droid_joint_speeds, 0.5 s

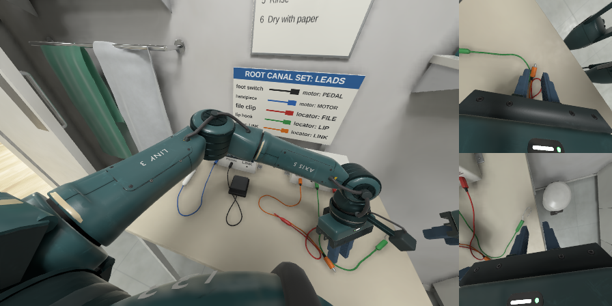R joints 109 84 -115 116 -101 69 -147, 428 -398 966, 31 0 -95, 1 -100 0, 30. L joints 90 -11 -104 77 -71 66 120, 331 -181 919, -25 -20 -95, -61 80 -1, 24. Torso joints 413. Base. Camera 110 28 1353, 74 26 -63, 33 -94 0

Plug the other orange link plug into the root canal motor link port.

[0.00, 0.00, 0.00, 0.00, 0.00, 0.00, 0.00, 0.73, -0.14, -0.15, -0.12, -0.06, -0.10, -0.12, 0.03, 0.78, 0.000, 0.000, 0.000, 0.000]
